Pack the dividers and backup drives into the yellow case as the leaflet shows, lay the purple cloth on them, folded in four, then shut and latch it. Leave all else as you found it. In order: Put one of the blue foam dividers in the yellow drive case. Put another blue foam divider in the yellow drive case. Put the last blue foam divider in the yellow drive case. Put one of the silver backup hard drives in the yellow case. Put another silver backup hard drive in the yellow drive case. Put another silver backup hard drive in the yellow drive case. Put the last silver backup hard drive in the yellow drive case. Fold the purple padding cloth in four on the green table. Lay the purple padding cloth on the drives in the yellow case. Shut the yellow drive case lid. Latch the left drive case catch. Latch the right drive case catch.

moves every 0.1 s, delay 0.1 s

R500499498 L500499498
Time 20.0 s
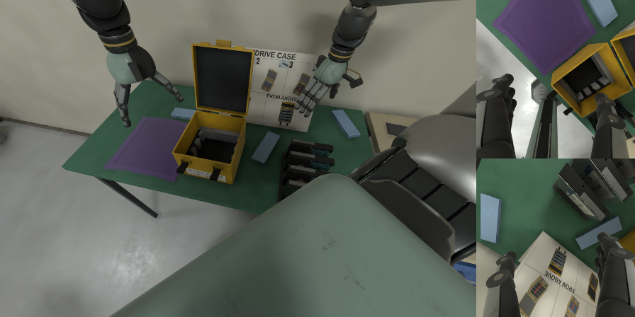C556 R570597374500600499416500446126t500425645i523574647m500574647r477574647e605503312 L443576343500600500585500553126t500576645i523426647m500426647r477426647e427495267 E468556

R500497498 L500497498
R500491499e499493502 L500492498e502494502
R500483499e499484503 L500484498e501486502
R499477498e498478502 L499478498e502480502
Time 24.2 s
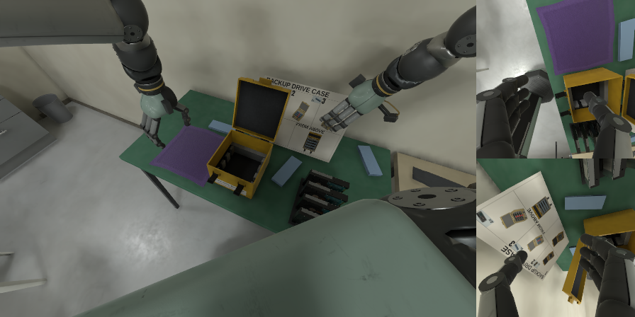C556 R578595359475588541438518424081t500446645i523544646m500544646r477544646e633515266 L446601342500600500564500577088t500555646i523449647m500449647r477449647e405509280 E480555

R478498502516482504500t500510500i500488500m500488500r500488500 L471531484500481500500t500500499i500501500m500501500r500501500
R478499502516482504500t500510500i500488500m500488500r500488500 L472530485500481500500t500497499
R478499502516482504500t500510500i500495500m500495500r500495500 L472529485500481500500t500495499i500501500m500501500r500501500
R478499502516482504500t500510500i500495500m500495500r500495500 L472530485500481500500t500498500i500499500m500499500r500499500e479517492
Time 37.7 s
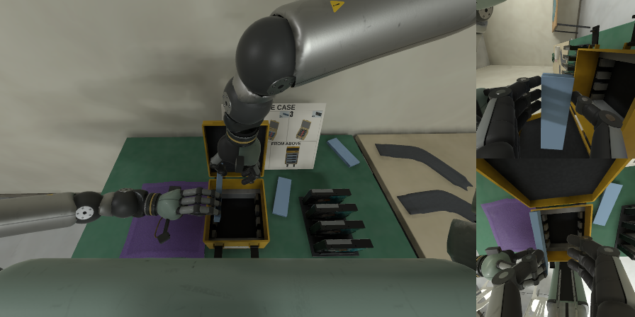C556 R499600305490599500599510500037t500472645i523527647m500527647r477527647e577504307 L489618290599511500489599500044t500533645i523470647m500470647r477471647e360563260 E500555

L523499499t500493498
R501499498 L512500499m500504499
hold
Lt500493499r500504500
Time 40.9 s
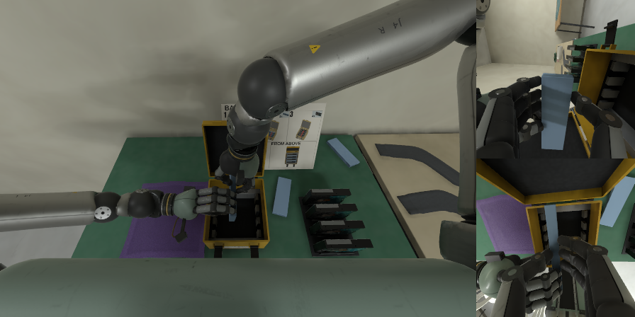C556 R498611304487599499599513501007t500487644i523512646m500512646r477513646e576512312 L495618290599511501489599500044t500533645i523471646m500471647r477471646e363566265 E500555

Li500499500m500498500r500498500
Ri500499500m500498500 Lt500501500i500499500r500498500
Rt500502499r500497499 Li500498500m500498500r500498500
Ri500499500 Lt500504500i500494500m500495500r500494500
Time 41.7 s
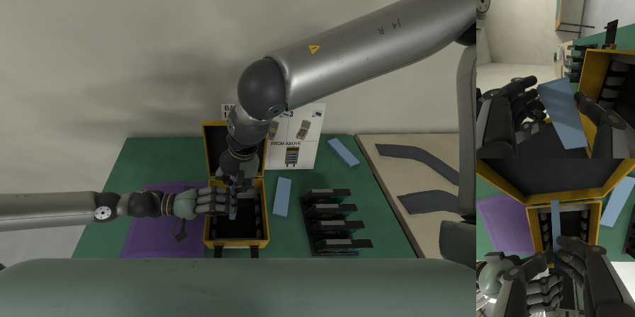C556 R498611304487599499599513501002t500490643i523510646m500510646r477509645e576512312 L495618290599511501489599500064t500543645i523460646m500461647r477461646e363566265 E500555

Lt500499500
hold
Rm500501500
hold
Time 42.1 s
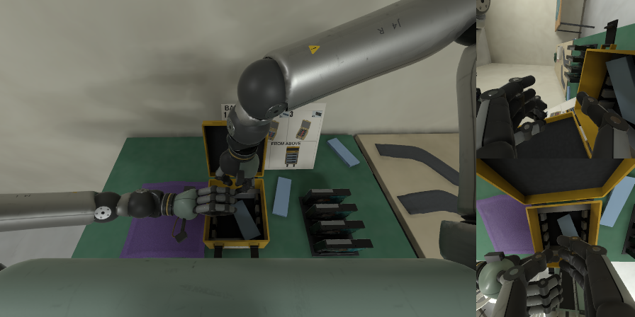C556 R498611304487599499599513501007t500487645i523512647m500512647r477512646e576512312 L495618290599511501489599500066t500543645i523459646m500459647r477460646e363566265 E500555

hold
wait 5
Rt500498500i500502500m500502500r500502500 L492498499t500498500i500502500m500502500r500502500
Rt500494500i500506500m500505500r500506500 L480497499t500494500i500506500m500506500r500506500
R501500498500503500500t500491500i500509500m500509500r500509500 L466496501503500501500t500491500i500509500m500509500r500509500
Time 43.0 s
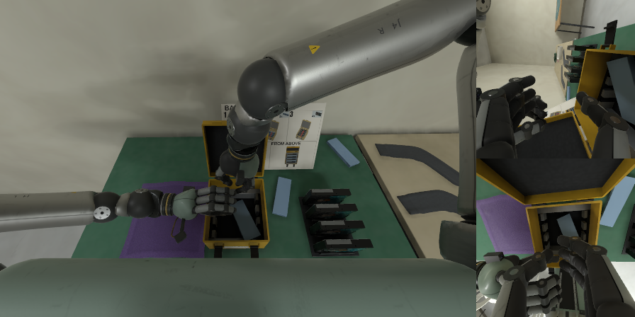C556 R498611304487599499599513501011t500485645i523514647m500514647r477514646e576512312 L490617290599511501489599500063t500542645i523461646m500461647r477461646e361564261 E500555

R501500498499506500500t500489500i500511500m500511500r500511500 L457495505507501503500t500489500i500511500m500511500r500511500
R501500499498510500500t500488500i500511500m500512500r500511500 L462495512514503506500t500499500i500501500m500501500r500501500
R501501500497514500500t500487500i500512500m500512500r500512500 L471497520522505510500t500495499i500502500m500502500r500502500
R502502500496519499500t500487500i500512500m500512500r500512500 L477498524527507512500t500498500i500501500m500502500r500501500
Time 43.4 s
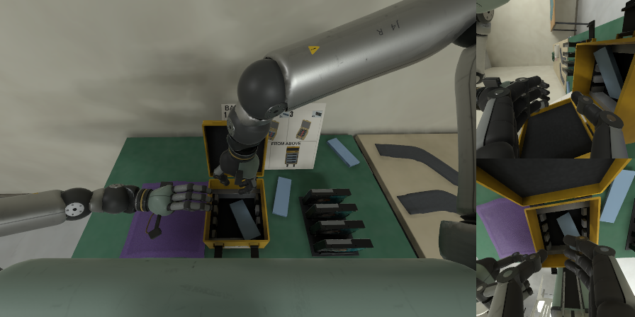C555 R499612304487599498599512489033t500475645i523525647m500525647r477525646e576513313 L476616294598517500483597516049t500535645i523468646m500468647r477468646e357557249 E500555

R502502500495524499500t500487500i500512500m500512500r500512500 L477498525530508514500t500495500i500505500m500505500r500505500
R501502499495527499500t500488500i500512500m500512500r500512500 L479497522531510514500t500495500
R502503498495530499500t500487500i500512500m500512500r500512500 L480497519531512514500i500502500r500502500
R502505498494533499500i500509500r500509500e502508503 L482497518530514515500t500491498i500504499m500505499r500504499
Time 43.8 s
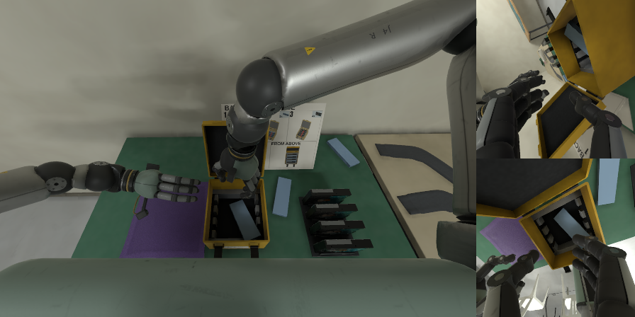C556 R499613304488599495588508453061t500461645i523539647m500539647r477539647e576517314 L465616304593537500470575559041t500530645i523472646m500472647r477472646e356554246 E500555

R502506499493535499500e501509503 L485498517530515515500t500499500i500500501m500501500r500500501
R503508499494534498500 L488498514528517514500i500501500r500501500
R503509499494534497500 L489498512527519514500
R502510499494535497500 L491498509526520514500
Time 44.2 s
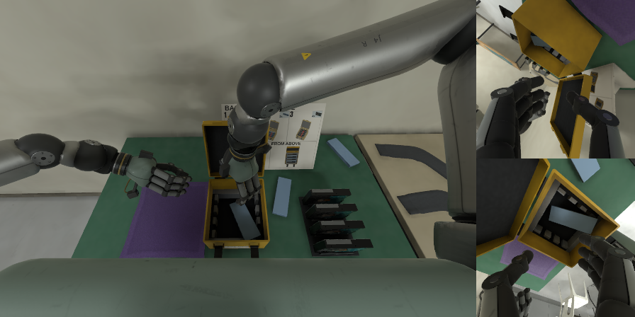C556 R499616304488599492553499415074t500453645i523546647m500545647r477545647e577521316 L458616312583556500477535591036t500528645i523473647m500474647r477473647e357552251 E500555

R502510499494536497500 L492498508526521515500
R503511498494535497500 L494498507525522515500e505490518
R504512498494534496500 L495498506523524514500e506488521
R504513499493535496500 L496498505522526515500
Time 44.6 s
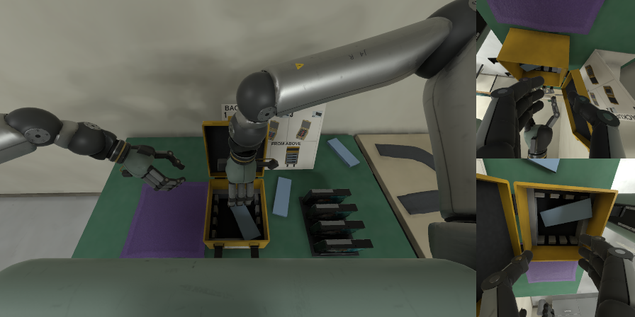C556 R500621303489599488502488401074t500453645i523546647m500545647r477546647e578528318 L454616316568573500506495600037t500529645i523473646m500473647r477473646e359548258 E500555

R503514499494535496500e501514503 L497499504520526515500
R503515499494535495500e500514503 L498499503519528515500
R503514499494534495500e501517503 L499498502517529514500
R504515498494533495500e500517502 L500498502515529514500
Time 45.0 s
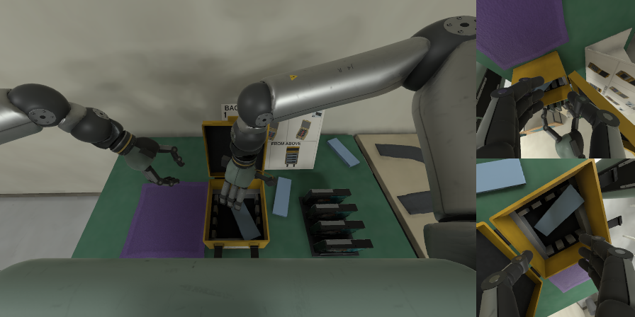C556 R501627303490598484451481415074t500453645i523546647m500545647r477546647e578535319 L452616318551586500548472583037t500529645i523473646m500473647r477473646e362543268 E500555

R504515498495532494500 L500498502514530514500
R504514499495529495500 L500499502513531514500
R503512499496525496500 L500499502511531514500e518482528
R503509499497521496500 L500499501508529514500
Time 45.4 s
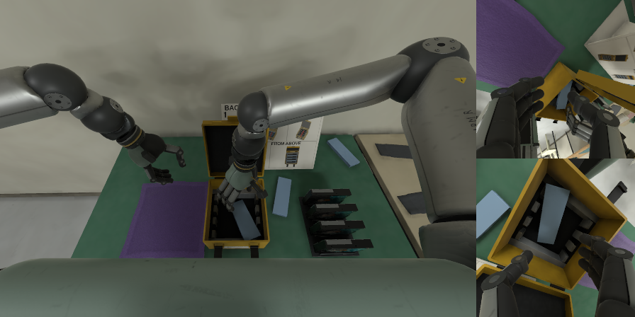C556 R502634303490598480417481448074t500453645i523546647m500545647r477546647e579541320 L451616319531595500584472546037t500529645i523473646m500473647r477473646e369536279 E500555

R502507498497516497500 L500498501506526512500e519480523
R501505498498511498500 L501499501505521509500e518479517
R501503499499507499500 L500499501503517508500e517478514
R501501499500503500500 L500499500502512506500
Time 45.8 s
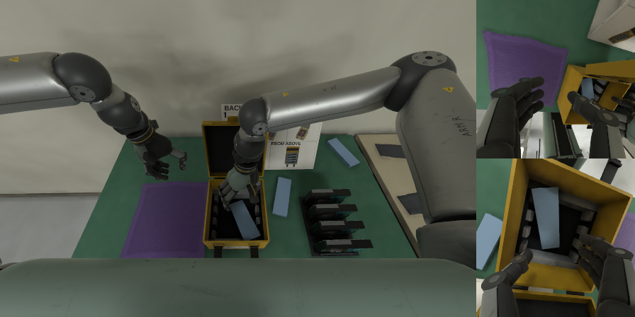C556 R502637303490597479407484468074t500453645i523546647m500545647r477546647e579544320 L450616320515599500598485510037t500529645i523473646m500473647r477473646e376528287 E500555

R501500499500501500500 L501498500501507503500e509489506
L501499499501503501500
hold
L500500498500500500500
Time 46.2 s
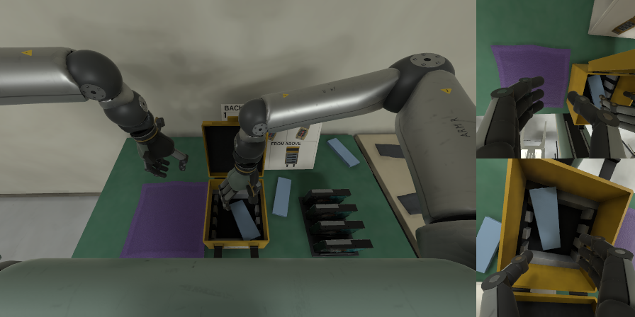C556 R502638303490597479406484470074t500453645i523546647m500545647r477546647e579544320 L449616320511599500599489500037t500529645i523473646m500473647r477473646e378525288 E500555

hold
R501500499 L501499499
R501507499500500499500
R500516498501499497500
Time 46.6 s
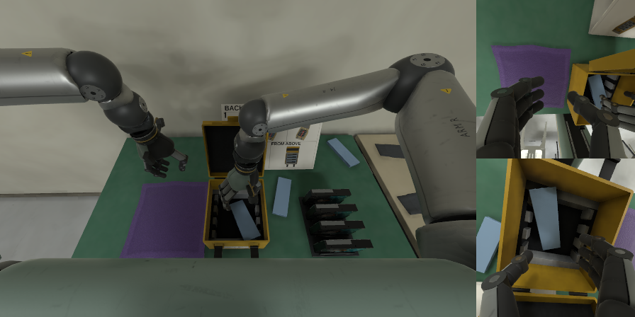C556 R502638303490597479406484470074t500453645i523546647m500545647r477546647e578545320 L449616320511599500599489500037t500529645i523473646m500473647r477473646e378525288 E500555

R499524498501498495500
R499529498501497494500
R499531499501497494500
R499530498501498495500
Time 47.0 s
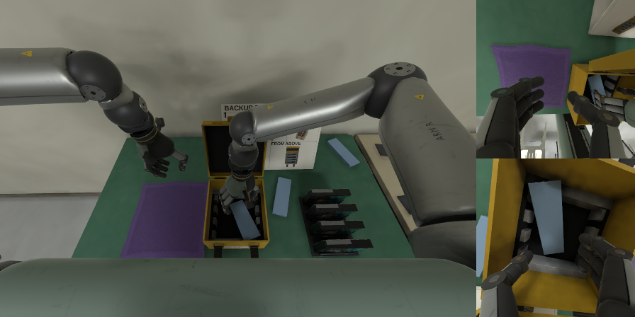C556 R502651302500598480406492466074t500453645i523546647m500545647r477546647e569551321 L449616320511599500599489501037t500529645i523473646m500473647r477473646e379525288 E500555

R500526498501498496500
R501521499
R501519499e492510500
R501518499
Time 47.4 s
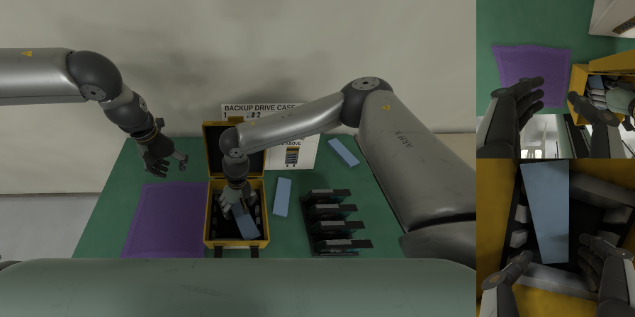C556 R502660302504598480407496464074t500453645i523546647m500545647r477546647e563557321 L449616320511599500599489501037t500529645i523473646m500473647r477473646e379525288 E500555

R501516499
R501513499t500501500i500499500m500499500r500498500
R500507500t500505500i500495500m500495500r500495500
Rt500508500i500492500m500492500r500491500
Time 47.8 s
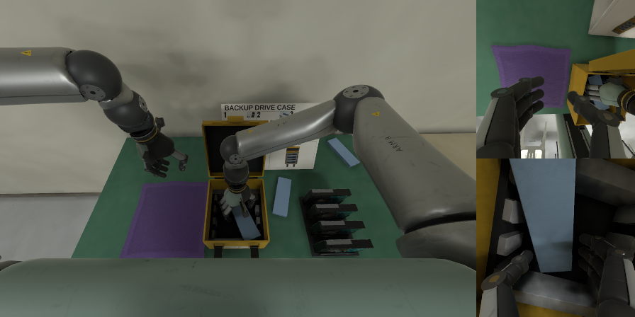C556 R502667302504598480407496464074t500453645i523545647m500545647r477545647e562560321 L449616320511599500599489501037t500529645i523473646m500473647r477473646e378525288 E500555

Rt500511500i500489500m500489500r500489500
Rt500511500i500488500m500489500r500488500
Rt500502500i500499500m500499500r500499500
Rt500505499i500499500m500498500r500498500
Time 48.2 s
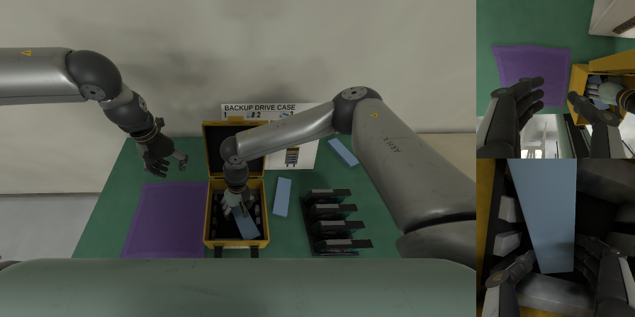C556 R501667302503598480407496464055t500462645i523534647m500534647r477534647e562560321 L449616320511599500599489501037t500529645i523473646m500473647r477473646e378525288 E500555

Rt500511498i500497499m500497499r500496499
R501498499t500513498i500494499m500494499r500494499
R501492499t500511498r500493499
R501484500t500513498i500492499m500491499r500490499
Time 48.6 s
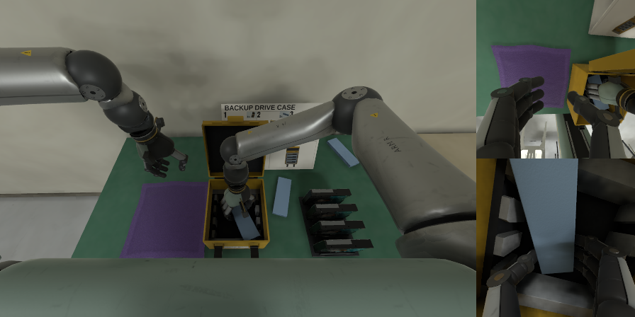C556 R501667302503598480407496464052t500465645i523534647m500534647r477535646e563560321 L449616320511599500599489501037t500529645i523473646m500473647r477473646e378525288 E500555

R501475501i500492499m500491499
R501469500t500513498i500492499m500491499r500490499e502476502
R501460499e501462501
R501454499e502459499 L502498498
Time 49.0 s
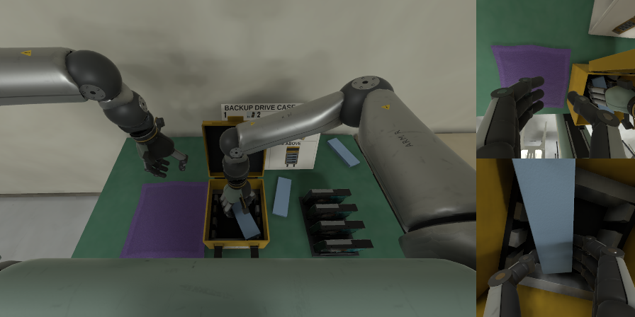C556 R502655303503598480407496464046t500467645i523531646m500531647r477531646e564549322 L449616320511599500599489501037t500529645i523473646m500473647r477473646e378525288 E500555

R501451499e508464498 L508496496
R502454499500501502500e517477497 L516493494
R505464502501504509500t500508498i500496499m500496499r500495499e538491495 L528488491
R509479504503508517500t500505498i500498499m500497499r500497499e559504490 L537485488
